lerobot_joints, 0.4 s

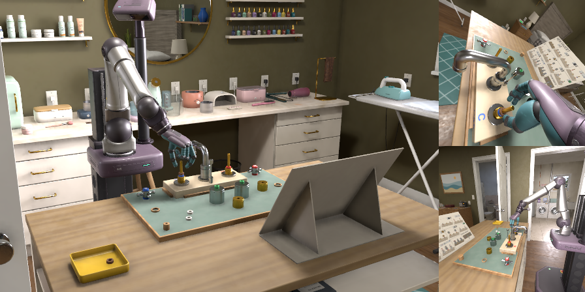R joints 13 13 16 108 39 43 -79, 490 108 126, 0 0 -100, 57 82 0, 30, tips 15 25 125, 24 69 125, 6 69 125, -10 40 66, -21 39 59. Torso joints 574. Base. Camera 2002 -533 674, -85 45 -28, 47 89 1
{"j1.pos": 12.7, "j2.pos": 12.7, "j3.pos": 15.6, "j4.pos": 108.2, "j5.pos": 39.3, "j6.pos": 42.6, "j7.pos": -78.9, "grip.pos": 31, "thumb_x.pos": 15.3, "thumb_y.pos": 24.8, "thumb_z.pos": 124.6, "index_x.pos": 23.6, "index_y.pos": 69.4, "index_z.pos": 125.3, "middle_x.pos": 6.4, "middle_y.pos": 69.2, "middle_z.pos": 125.3, "ring_x.pos": -9.7, "ring_y.pos": 40.1, "ring_z.pos": 66.4, "little_x.pos": -21.0, "little_y.pos": 39.0, "little_z.pos": 59.3, "t1.pos": 573.7, "forward.pos": 0.0, "left.pos": 0.0, "turn_left.pos": 0.0}

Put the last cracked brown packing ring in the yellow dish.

{"j1.pos": 13.1, "j2.pos": 15.6, "j3.pos": 16.4, "j4.pos": 110.6, "j5.pos": 41.7, "j6.pos": 38.0, "j7.pos": -82.8, "grip.pos": 15, "thumb_x.pos": 15.3, "thumb_y.pos": 31.9, "thumb_z.pos": 124.6, "index_x.pos": 23.6, "index_y.pos": 62.4, "index_z.pos": 125.3, "middle_x.pos": 6.4, "middle_y.pos": 61.1, "middle_z.pos": 125.2, "ring_x.pos": -9.7, "ring_y.pos": 40.1, "ring_z.pos": 66.5, "little_x.pos": -21.3, "little_y.pos": 38.9, "little_z.pos": 58.8, "t1.pos": 573.8, "forward.pos": 0.0, "left.pos": 0.0, "turn_left.pos": 0.0}
